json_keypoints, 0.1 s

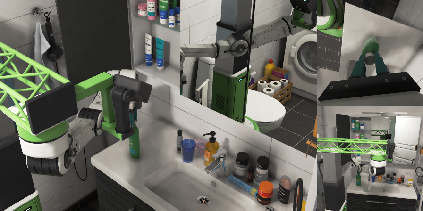R 5 602 199, 1 0 -100, -47 88 0, 29. Camera 1279 -477 1344, -60 59 -54, 71 70 -2
{"arm": {"points": [4.5, 602.1, 318.7, 16.7, 580.8, 198.7, -6.0, 623.7, 198.6]}}

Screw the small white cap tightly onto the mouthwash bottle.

{"arm": {"points": [5.3, 599.6, 297.5, 5.9, 589.8, 177.4, 5.0, 610.3, 177.5]}}
